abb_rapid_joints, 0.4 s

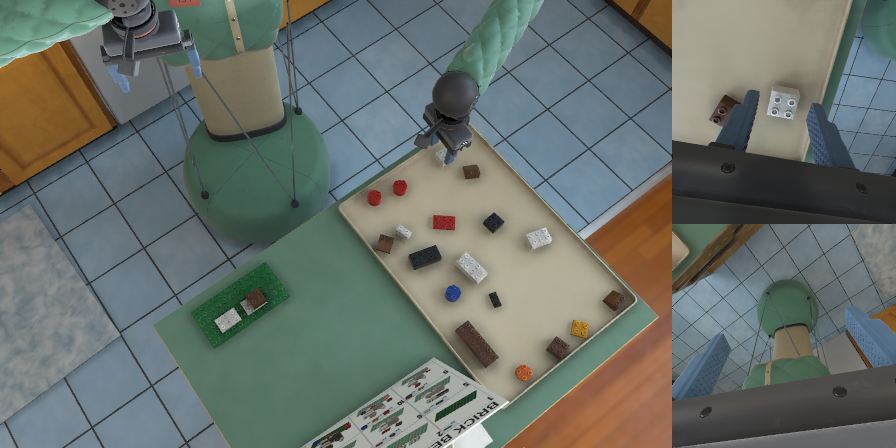R joints 116 40 -75 125 -56 103 -89, 489 -80 450, 1 0 -100, 0 -100 0, 110. L joints 95 84 -103 131 85 -84 -25, 531 440 66, 0 0 -100, -95 -31 0, 47. Torso joints 660. Camera 1204 79 1335, -40 7 -91, 22 97 -3
T_ROB_R: MoveAbsJ [115.5,40.4,-75.2,124.9,-55.9,102.8,-88.9], vmax, fine, tool0;
T_ROB_R: g_MoveTo 110.0;
T_ROB_L: MoveAbsJ [95.3,84.3,-102.8,131.3,85.2,-83.6,-24.6], vmax, fine, tool0;
T_ROB_L: g_MoveTo 46.5;
Set_torso [660.0];

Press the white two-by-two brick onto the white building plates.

T_ROB_R: MoveAbsJ [115.5,40.4,-75.2,124.9,-55.9,102.8,-89.0], vmax, fine, tool0;
T_ROB_L: MoveAbsJ [93.7,86.0,-103.3,130.9,83.5,-82.4,-26.5], vmax, fine, tool0;
